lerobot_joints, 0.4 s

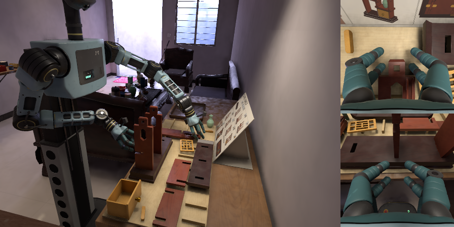R joints -38 -1 -47 110 -76 -49 155, 311 2 72, 82 -2 -57, -1 -100 1, 28, tips 19 -22 131, 19 22 131, -19 22 131, -19 -22 131. L joints 61 40 -92 72 -131 42 -39, 615 259 45, 50 0 -87, 0 -100 0, 50, tips 19 33 131, 19 -33 131, -19 -33 131, -19 33 132. Torso joints 839. Base. Camera 684 -833 628, -21 90 -39, 97 24 3
{"right_j1.pos": -37.5, "right_j2.pos": -1.5, "right_j3.pos": -46.6, "right_j4.pos": 109.6, "right_j5.pos": -76.1, "right_j6.pos": -49.3, "right_j7.pos": 154.6, "right_grip.pos": 25, "right_thumb_x.pos": 18.6, "right_thumb_y.pos": -22.0, "right_thumb_z.pos": 131.1, "right_index_x.pos": 18.6, "right_index_y.pos": 21.8, "right_index_z.pos": 130.8, "right_middle_x.pos": -18.6, "right_middle_y.pos": 22.1, "right_middle_z.pos": 131.0, "right_ring_x.pos": -18.6, "right_ring_y.pos": -22.0, "right_ring_z.pos": 131.2, "left_j1.pos": 61.1, "left_j2.pos": 40.4, "left_j3.pos": -91.7, "left_j4.pos": 71.9, "left_j5.pos": -131.4, "left_j6.pos": 42.0, "left_j7.pos": -38.7, "left_grip.pos": 45, "left_thumb_x.pos": 18.6, "left_thumb_y.pos": 33.1, "left_thumb_z.pos": 131.3, "left_index_x.pos": 18.6, "left_index_y.pos": -33.3, "left_index_z.pos": 131.1, "left_middle_x.pos": -18.6, "left_middle_y.pos": -33.3, "left_middle_z.pos": 130.7, "left_ring_x.pos": -18.6, "left_ring_y.pos": 33.2, "left_ring_z.pos": 131.6, "t1.pos": 839.0, "forward.pos": 0.0, "left.pos": 0.0, "turn_left.pos": 0.0}

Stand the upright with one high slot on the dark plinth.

{"right_j1.pos": -37.5, "right_j2.pos": -1.5, "right_j3.pos": -46.7, "right_j4.pos": 109.5, "right_j5.pos": -76.1, "right_j6.pos": -49.3, "right_j7.pos": 154.6, "right_grip.pos": 25, "right_thumb_x.pos": 18.6, "right_thumb_y.pos": -22.2, "right_thumb_z.pos": 131.2, "right_index_x.pos": 18.6, "right_index_y.pos": 22.2, "right_index_z.pos": 130.9, "right_middle_x.pos": -18.6, "right_middle_y.pos": 22.0, "right_middle_z.pos": 131.0, "right_ring_x.pos": -18.6, "right_ring_y.pos": -21.6, "right_ring_z.pos": 131.1, "left_j1.pos": 60.9, "left_j2.pos": 40.1, "left_j3.pos": -91.8, "left_j4.pos": 71.2, "left_j5.pos": -131.5, "left_j6.pos": 41.5, "left_j7.pos": -38.7, "left_grip.pos": 44, "left_thumb_x.pos": 18.6, "left_thumb_y.pos": 33.4, "left_thumb_z.pos": 131.3, "left_index_x.pos": 18.6, "left_index_y.pos": -33.7, "left_index_z.pos": 131.1, "left_middle_x.pos": -18.6, "left_middle_y.pos": -28.4, "left_middle_z.pos": 131.2, "left_ring_x.pos": -18.6, "left_ring_y.pos": 26.7, "left_ring_z.pos": 131.6, "t1.pos": 839.0, "forward.pos": 0.0, "left.pos": 0.0, "turn_left.pos": 0.0}
